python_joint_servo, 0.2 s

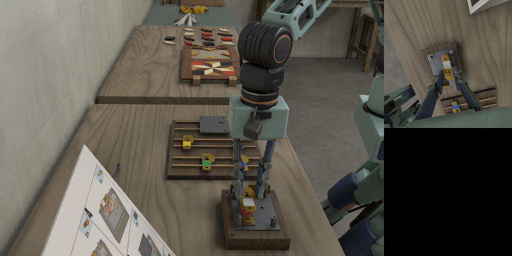R joints -44 36 10 85 -7 59 132, 387 431 84, 1 1 -100, 98 22 1, 26. Torso joints 348. Base. Camera 376 1044 520, 18 -87 -46, -98 -21 1
arm.servo_j([-0.764, 0.633, 0.170, 1.481, -0.117, 1.027, 2.309])
arm.gripper.move(0.026)
torso.move(0.348)
base.move(0.000, 0.000, 0.000)

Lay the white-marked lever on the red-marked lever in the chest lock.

arm.servo_j([-0.764, 0.637, 0.169, 1.484, -0.118, 1.022, 2.309])
arm.gripper.move(0.016)
